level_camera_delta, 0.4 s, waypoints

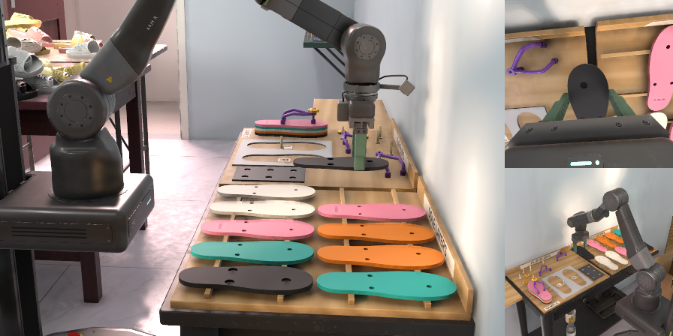R 209 386 1310, 0 100 0, -9 0 -100, 75. Base. Camera 459, 0 30 96, 100 1 0

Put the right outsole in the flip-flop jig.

R427517634500500500494 B500500500
